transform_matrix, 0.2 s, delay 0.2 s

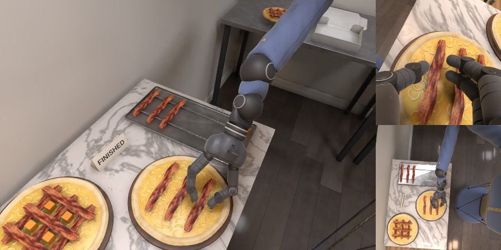R 512 102 64, -2 70 -71, 92 28 26, 28, tips 0 -27 177, 15 23 177, -15 24 178. Base. Camera 381 441 702, 35 -60 -72, -82 -56 6
matrix: -0.383 0.924 -0.020 0.512 0.652 0.285 0.703 0.102 0.655 0.256 -0.711 0.064; gripper: 0.028; thumb: 0.000 -0.027 0.177; index: 0.015 0.023 0.177; middle: -0.015 0.024 0.178
base: 0.000 0.000 0.000

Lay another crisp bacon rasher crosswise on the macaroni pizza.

matrix: -0.383 0.923 -0.029 0.568 0.628 0.284 0.725 0.049 0.677 0.260 -0.688 0.096; gripper: 0.027; thumb: 0.000 -0.025 0.177; index: 0.015 0.023 0.178
